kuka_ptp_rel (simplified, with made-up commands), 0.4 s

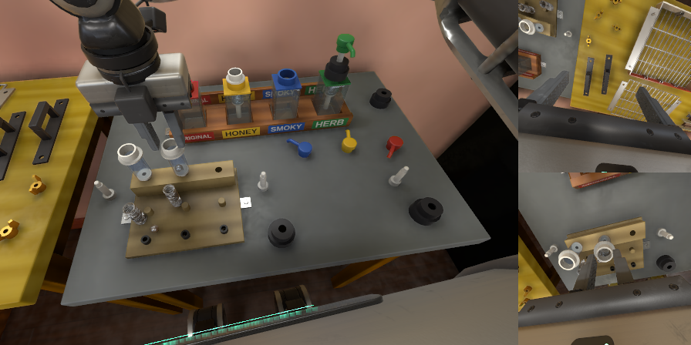R joints 103 1 -96 90 104 -84 90, 376 76 937, 0 0 -100, -6 -100 0, 28. L joints -24 127 36 89 123 -97 20, 412 372 1106, 0 0 -100, 0 100 0, 110. Torso joints 349. Base. Head -11 56. Camera 110 -14 1210, 55 -11 -83, -20 -98 0

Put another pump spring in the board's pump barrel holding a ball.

R: PTP_REL {A1 2.39, A2 -5.99, A3 1.25, A4 -0.54, A5 2.42, A6 0.17, A7 5.36}
L: PTP_REL {A1 -0.03, A2 0.03, A3 0.00, A4 -0.07, A5 0.01, A6 -0.01, A7 -0.04}
